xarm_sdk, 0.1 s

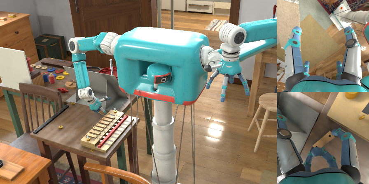R -90 -479 22, -45 14 -88, 84 -25 -47, 71, tips 0 -102 103, 39 0 125, 0 -17 79, -38 0 125. L 269 379 559, 0 0 -100, 1 -100 0, 126, tips 0 73 123, 73 0 123, 0 -73 123, -73 0 123. Base. Camera 1318 573 1162, -76 -41 -50, -45 89 -6
right.set_servo_cartesian([-89.8, -478.7, 21.9, -151.8, -0.4, 73.0])
right.set_gripper_position(479)
right.move_thumb(0.0, -101.5, 103.0)
right.move_index(38.6, 0.0, 125.3)
right.move_middle(0.0, -17.1, 79.0)
right.move_ring(-38.0, 0.0, 124.9)
left.set_servo_cartesian([269.0, 378.9, 558.9, -179.7, -0.2, 0.4])
left.set_gripper_position(850)
left.move_thumb(0.0, 72.7, 123.1)
left.move_index(72.8, 0.0, 123.1)
left.move_middle(0.0, -72.8, 123.1)
left.move_ring(-72.8, 0.0, 123.1)
base.move(0.0, 0.0, 0.0)

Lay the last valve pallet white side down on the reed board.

right.set_servo_cartesian([-89.3, -478.0, 55.1, -151.6, 0.1, 74.0])
right.move_thumb(0.0, -101.2, 102.4)
right.move_index(24.6, 0.0, 123.1)
right.move_middle(0.0, -17.1, 78.9)
right.move_ring(-23.7, 0.0, 122.3)
left.set_servo_cartesian([269.2, 379.1, 559.0, -179.7, -0.3, 0.4])
base.move(0.2, 0.0, 0.0)
